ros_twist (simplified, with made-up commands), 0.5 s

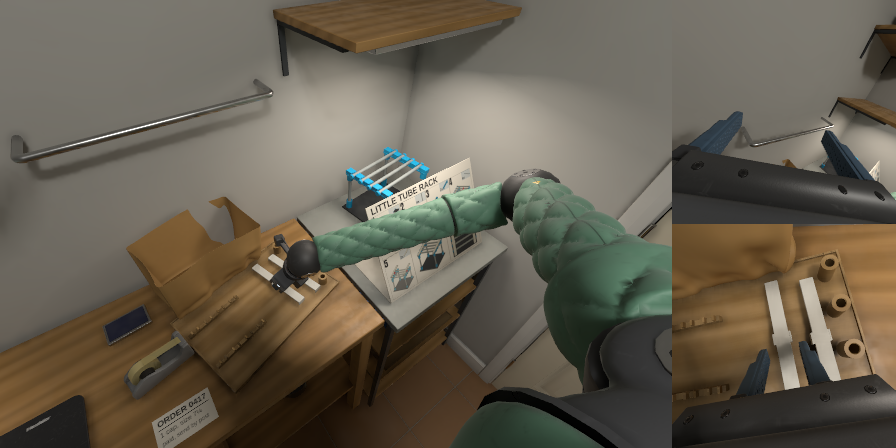R 678 -81 55, 43 25 -87, 51 -86 0, 42. L 619 332 680, 91 -40 -7, -39 -92 6, 110. Base. Head -22 45. Camera 136 -28 811, 66 -26 -71, -37 -93 0

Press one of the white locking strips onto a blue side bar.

right_twist: {linear: {x: 0.042, y: 0.026, z: -0.056}, angular: {x: 0.01, y: -0.01, z: 0.02}}
right_gripper: {position: 0.042}
left_twist: {linear: {x: 0.001, y: 0.001, z: 0.000}, angular: {x: 0.00, y: 0.00, z: 0.00}}
left_gripper: {position: 0.110}
cmd_vel: {linear: {x: 0.000, y: 0.000}, angular: {z: 0.000}}
head: {pan: 0.00, tilt: 0.00}
